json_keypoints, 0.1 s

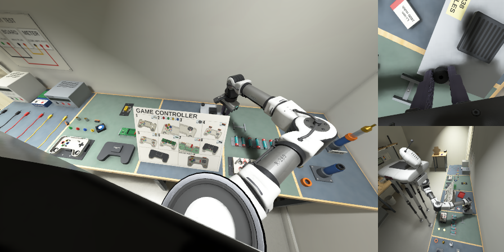R 811 2 75, 0 0 -100, 61 79 0, 23. Base. Head 21 54. Camera 239 26 660, 56 21 -80, 35 -94 0
{"arm": {"points": [811.3, 2.0, 195.1, 797.9, -14.5, 75.1, 824.0, 19.4, 75.1]}, "base": [0.0, 0.0, 0.000], "head": [0.358, 0.934]}

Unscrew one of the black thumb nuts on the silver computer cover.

{"arm": {"points": [811.5, 2.0, 195.1, 810.0, -13.5, 75.0, 813.7, 19.0, 75.2]}, "base": [-0.2, 0.0, 0.000]}
